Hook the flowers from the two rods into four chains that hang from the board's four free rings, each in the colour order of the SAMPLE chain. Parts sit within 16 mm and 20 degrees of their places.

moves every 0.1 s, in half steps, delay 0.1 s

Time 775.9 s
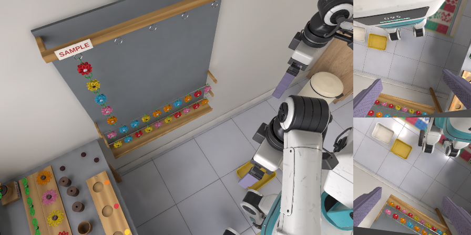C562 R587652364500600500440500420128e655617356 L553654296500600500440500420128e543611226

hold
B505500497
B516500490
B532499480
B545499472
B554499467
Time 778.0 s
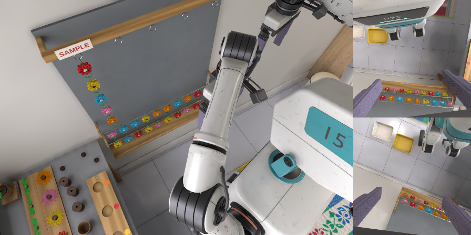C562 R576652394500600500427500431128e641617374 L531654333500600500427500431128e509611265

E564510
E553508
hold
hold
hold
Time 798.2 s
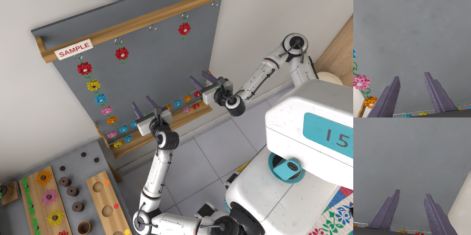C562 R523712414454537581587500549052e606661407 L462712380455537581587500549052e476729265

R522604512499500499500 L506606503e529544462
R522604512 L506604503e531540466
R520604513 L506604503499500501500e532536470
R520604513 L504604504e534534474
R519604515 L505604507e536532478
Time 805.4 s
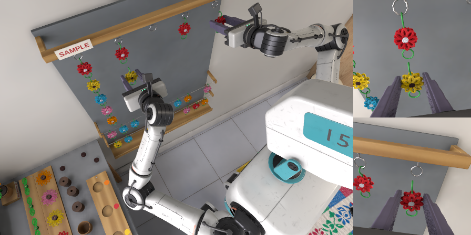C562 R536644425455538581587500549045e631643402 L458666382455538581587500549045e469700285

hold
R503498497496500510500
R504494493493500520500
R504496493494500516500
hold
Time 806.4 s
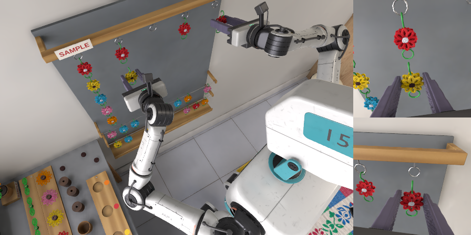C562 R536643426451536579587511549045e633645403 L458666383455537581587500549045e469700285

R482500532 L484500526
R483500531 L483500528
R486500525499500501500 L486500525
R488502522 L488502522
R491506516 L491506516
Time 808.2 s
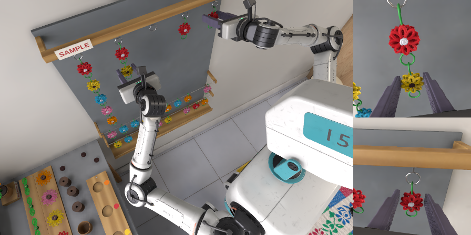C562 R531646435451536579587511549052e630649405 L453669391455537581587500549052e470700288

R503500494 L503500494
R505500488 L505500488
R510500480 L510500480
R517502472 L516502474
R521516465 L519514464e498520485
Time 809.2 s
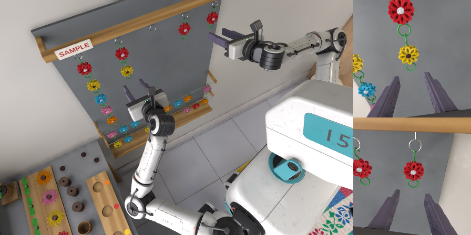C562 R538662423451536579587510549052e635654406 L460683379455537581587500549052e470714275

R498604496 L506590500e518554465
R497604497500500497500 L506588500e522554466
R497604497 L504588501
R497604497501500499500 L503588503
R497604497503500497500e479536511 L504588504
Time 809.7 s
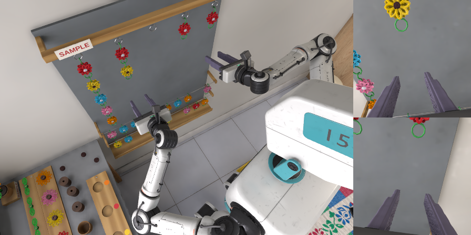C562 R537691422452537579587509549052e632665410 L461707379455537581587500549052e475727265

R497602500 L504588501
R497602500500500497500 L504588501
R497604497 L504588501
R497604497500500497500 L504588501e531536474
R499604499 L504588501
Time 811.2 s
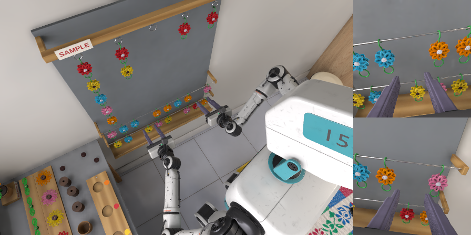C562 R535776421454537581587502549052e609708406 L465780381455537581587500549052e500751252

R493598507500500497500e496568469 L498582511
R493590510 L496576513
R492564509499500499500 L496554510
R495540506 L499534507
R497518503 L499516504
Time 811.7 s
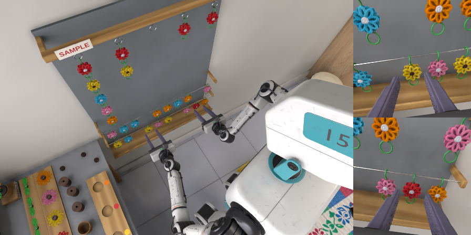C562 R533799423455537581587500549052e606721399 L464799384455537581587500549052e510755259

hold
hold
hold
hold
hold
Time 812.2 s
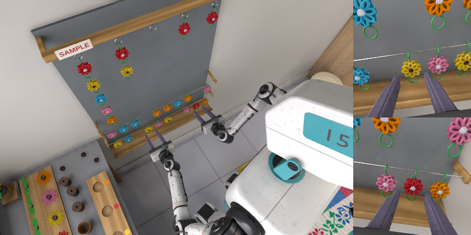C562 R533800423455538581587500549052e606721399 L464800385455537581587500549052e510755259

L495500509
L490500518
L487498526
L483500528
L484500529
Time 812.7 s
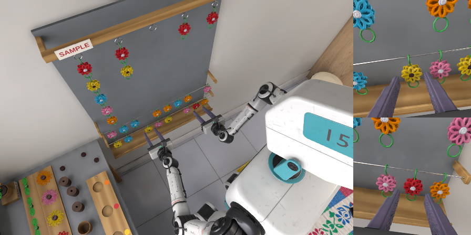C562 R533800423455538581587500549052e606721399 L461800390455537581587500549052e509753265

L486500528
L488500519
L493500510
L496500504
hold
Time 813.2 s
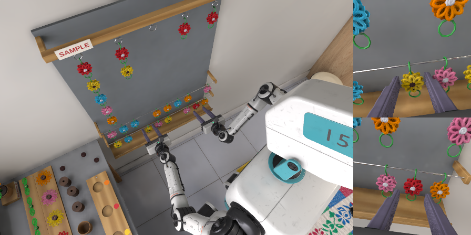C562 R533800423455538581587500549052e606721399 L458800394455537581587500549052e508752270

hold
hold
L500500500500500500491
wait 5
L500496500
L500492500
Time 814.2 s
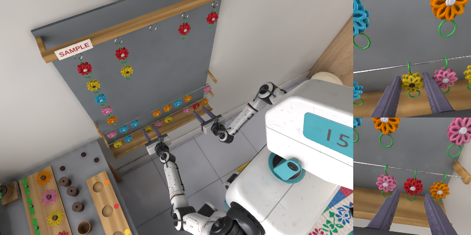C562 R533800423455538581587500549052e606721399 L459800394455537581587500549045e508752270

L501486499
R501500501 L503486494
L506488487
L512492478
L518488468e504510460
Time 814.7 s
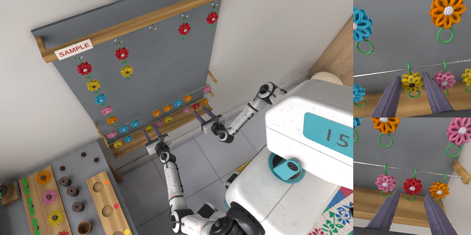C562 R533800423455538581587500549052e606721399 L459797393455537581587500549045e506752267

L523476459
L525452463
L526426475
L531410490
L536406505e482490500
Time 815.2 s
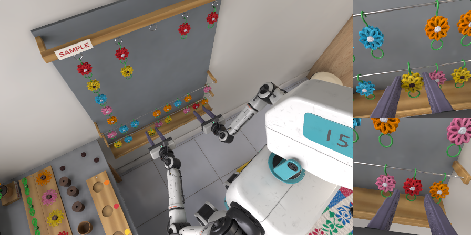C562 R533800423455538581587500549052e606721399 L466784384455537581587500549045e501751254

L539404516e490494518
L538404521
L537404522
L537404522
L537406522
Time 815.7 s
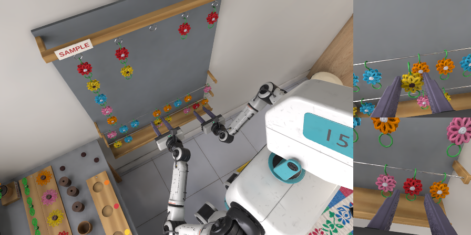C562 R533800423455538581587500549052e606721399 L477758388455537581587500549045e498749262

L537406522e502488558
L537404522e506486565
L535404521e504480571
L535406521e504474573
L537406522500500500500e507470576
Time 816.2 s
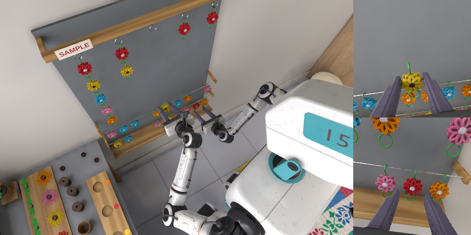C562 R533800423455538581587500549052e606721399 L486734393455537581587500549045e498746275

L537406522e510462579
L537406522e511456580
L535404521e512450579
L535406521e515444576
L537406522e519438574
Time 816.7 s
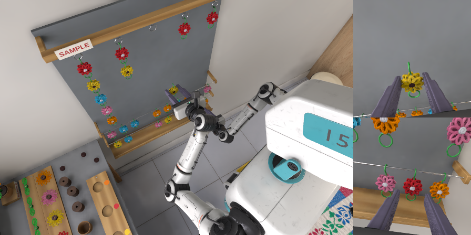C562 R533800423455538581587500549052e606721399 L497706399455538581587500549045e502732300

L537406522e518432570
L537406522e497412562
L534404525e481394553
L531406528e484388545
L528412531e488388535
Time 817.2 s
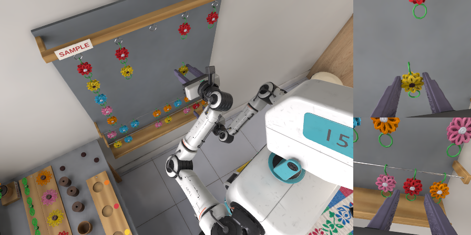C562 R533800423455538581587500549052e606721399 L506680406454538581587500549045e501707316

L521428527e487400520
L512452519e489428509
L506474511e489458501
hold
L499498501
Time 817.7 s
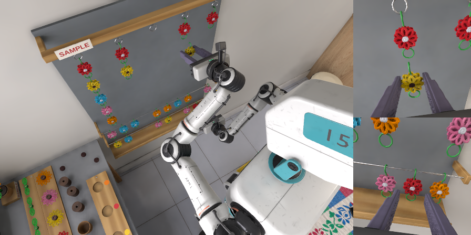C562 R533800423455538581587500549052e606722399 L511666411454538581587500549045e499690319

hold
hold
R495500509 L493500510
R490500518 L487502520
R486500525 L483502528
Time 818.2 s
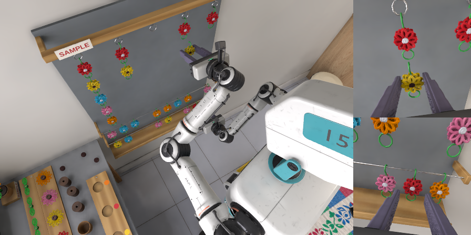C562 R532800425455537581587500549052e606721400 L510666413455537581587500549045e498690319

R484500526 L484500529
R483500528 L486500525
R484500526 L488500519
R490500520 L492506515
R494500513 L495512512
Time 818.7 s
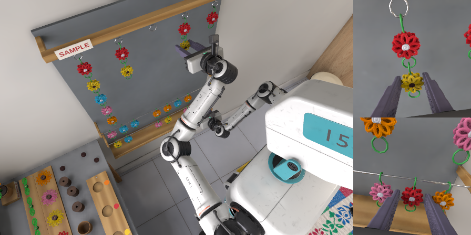C562 R528800431455537581587500549052e605720400 L506666419455538581587500549045e499688320

L496516507
L497514503
L500508500
hold
hold
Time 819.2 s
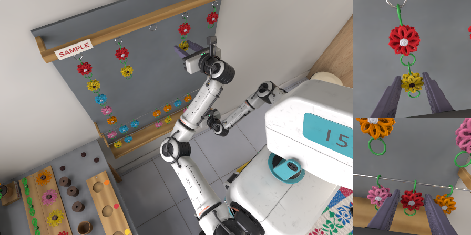C562 R527800433455538581587500549052e605720400 L505669421455537581587500549045e499690319

hold
R500500500501500499491 L500500500500500500507
hold
hold
hold
hold
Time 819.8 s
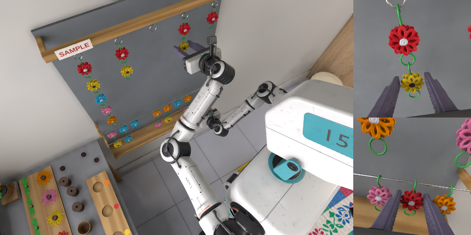C562 R527800433455537581587499549045e604720400 L505669421455537581587500549052e499690319

hold
R500498500 L500500497
R500492500 L504500493
R501486499 L508500485
R504484496 L513500477
R506486487 L518508468
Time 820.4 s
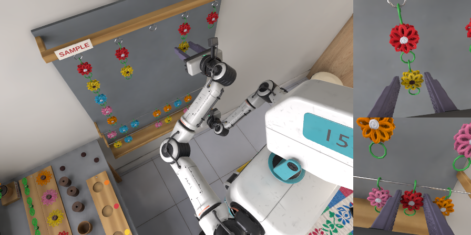C562 R528798432455537581587499549045e605719401 L507669418455537581587500549052e498691319

R512492478e500494503 L522520461
R518488468 L516540458
R523474459 L501564460e485556478
R521450459 L481578461
R510422466 L457582461
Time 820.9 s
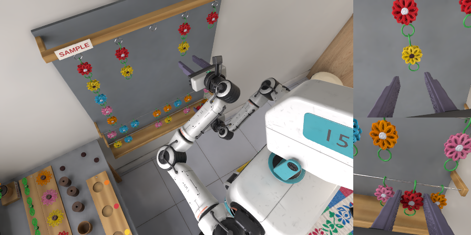C562 R532793424455538581587499549045e607717402 L509680408455537581587500549052e495699315

R496402472 L441582460
R482396475e495452517 L437582462
R473396479e482450514 L437582465
R469398480 L437582465
R467398483 L437582465
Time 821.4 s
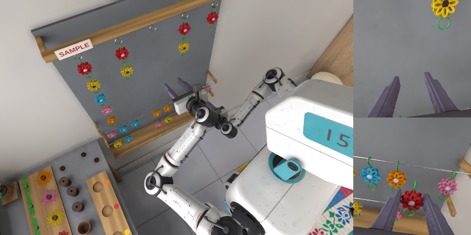C562 R528763416455538581587499549045e607703408 L492705397455537581587500549052e482719292

R468396485 L437582465e477542415
R468396482 L437582465e484540413
R468398482 L439582466
R467398483 L439580466
R465398482 L440582465
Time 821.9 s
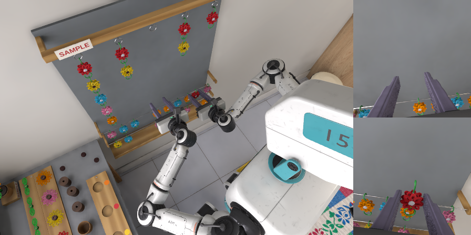C562 R519735412455538581587500549045e601691408 L475727387455537581587500549052e477729268

R465398482 L440582465
R465398482e467446492 L442582466
R465398482e470440489 L442580466
R465398482e470444486 L442580466
R463398478 L440582468
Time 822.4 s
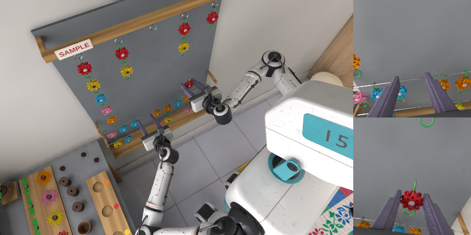C562 R511710407455538581587499549045e594679406 L460748379455537581587500549052e476731252

R462396479 L443580467
R462400479e470436473 L446584467
R462398479e478408464 L443582467
R462396479e485400457 L445580469
R461396478e488406451 L445580469
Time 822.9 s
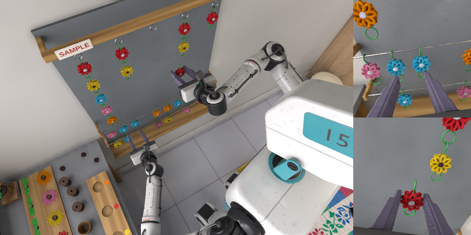C562 R499679401455538581587499548045e585656396 L443772369455537581587500549052e479734241

R459398479e485426451 L443582470
R458398484e481446453 L442582472
R457402488 L444578479
R456406489 L444574484
R463422493 L453562487
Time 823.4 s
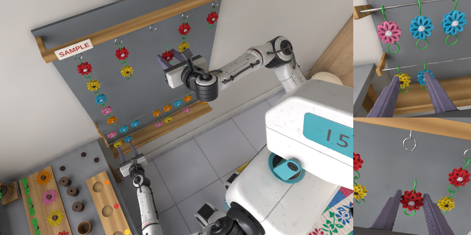C562 R489654397455538581587499548045e580643385 L429792363455537581588500548052e485739242

R474448498 L468544490
R487472502 L484524497
R496488502 L494508500
hold
hold
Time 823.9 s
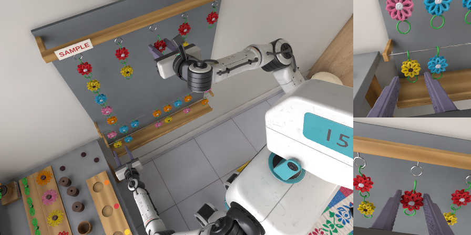C562 R484644396455538581587499549045e577638378 L423800362455537581587500549052e489743248

hold
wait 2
L499498501
R500502500
hold
hold
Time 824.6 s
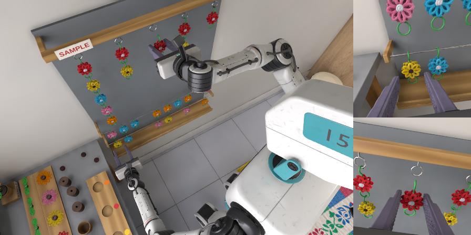C562 R484644396455537581587500549045e577638378 L423800362455537581587500549052e489743249

hold
R495498512 L495500509
R488496522 L490500518
R486498528 L487502526
R484500526 L486502528
R486500525 L486500528
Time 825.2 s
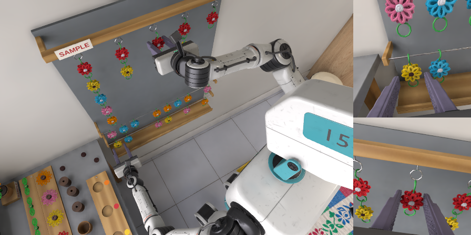C562 R482644401455538581587500549045e576640379 L420800366455537581587500549052e488743255

R488502522 L484500526
R491508516 L487500520
R493512510 L492500512
R496514507 L497500506
R497514503
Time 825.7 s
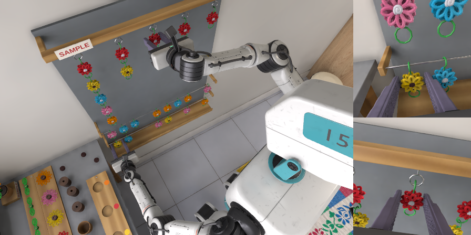C562 R479645405455538581587499549045e575641379 L417800371455537581587500549052e487741262

hold
R500502500
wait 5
L499502499
hold
hold
